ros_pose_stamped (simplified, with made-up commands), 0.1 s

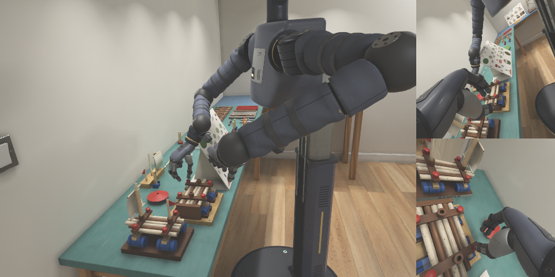R 424 -29 117, -1 -1 -100, 97 25 -1, 24, tips 18 25 126, 23 64 125, 6 64 125, -10 40 66, -22 39 60. L 298 283 267, 0 -39 -92, 1 92 -39, 20, tips 15 -29 125, 23 -64 125, 7 -65 125, -10 -40 66, -21 -39 60. Base. Camera 429 975 620, -11 -94 -33, -99 14 -7
right_pose: {position: {x: 0.4237, y: -0.0287, z: 0.1165}, orientation: {x: -0.614, y: -0.790, z: 0.005, w: 0.002}}
right_gripper: {position: 0.0238}
right_thumb: {thumb_x: 0.0182, thumb_y: 0.0253, thumb_z: 0.1258}
right_index: {index_x: 0.0233, index_y: 0.0645, index_z: 0.1252}
right_middle: {middle_x: 0.0059, middle_y: 0.0638, middle_z: 0.1248}
right_ring: {ring_x: -0.0098, ring_y: 0.0403, ring_z: 0.0663}
right_little: {little_x: -0.0215, little_y: 0.0387, little_z: 0.0597}
left_pose: {position: {x: 0.2979, y: 0.2827, z: 0.2668}, orientation: {x: -0.005, y: -0.980, z: 0.200, w: 0.001}}
left_gripper: {position: 0.0204}
left_thumb: {thumb_x: 0.0150, thumb_y: -0.0289, thumb_z: 0.1248}
left_index: {index_x: 0.0234, index_y: -0.0638, index_z: 0.1250}
left_middle: {middle_x: 0.0067, middle_y: -0.0648, middle_z: 0.1254}
left_ring: {ring_x: -0.0097, ring_y: -0.0401, ring_z: 0.0659}
left_little: {little_x: -0.0213, little_y: -0.0387, little_z: 0.0595}
base: {forward: 0.0000, left: 0.0000, turn_left: 0.000}

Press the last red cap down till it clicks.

right_pose: {position: {x: 0.4289, y: -0.0087, z: 0.1331}, orientation: {x: -0.543, y: -0.840, z: 0.002, w: -0.002}}
right_gripper: {position: 0.0233}
right_thumb: {thumb_x: 0.0166, thumb_y: 0.0271, thumb_z: 0.1252}
right_index: {index_x: 0.0234, index_y: 0.0651, index_z: 0.1256}
right_middle: {middle_x: 0.0059, middle_y: 0.0635, middle_z: 0.1248}
right_ring: {ring_x: -0.0099, ring_y: 0.0401, ring_z: 0.0655}
right_little: {little_x: -0.0213, little_y: 0.0386, little_z: 0.0597}
left_pose: {position: {x: 0.2967, y: 0.2828, z: 0.2673}, orientation: {x: -0.005, y: -0.980, z: 0.200, w: 0.001}}
left_gripper: {position: 0.0203}
left_thumb: {thumb_x: 0.0152, thumb_y: -0.0292, thumb_z: 0.1248}
left_middle: {middle_x: 0.0067, middle_y: -0.0647, middle_z: 0.1255}
left_ring: {ring_x: -0.0098, ring_y: -0.0404, ring_z: 0.0661}
left_little: {little_x: -0.0208, little_y: -0.0388, little_z: 0.0588}
